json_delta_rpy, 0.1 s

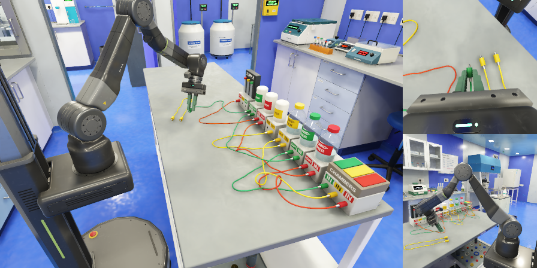R 526 137 55, -34 -33 -88, -70 72 0, 13. Base. Camera 125 -812 547, 37 77 -53, 90 -44 -2

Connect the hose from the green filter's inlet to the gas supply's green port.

{"arm": {"position": {"x": 12.5, "y": -3.9, "z": 7.5}, "rotation": {"roll": 0.0, "pitch": 0.1, "yaw": 7.1}, "grip": 0.00}}
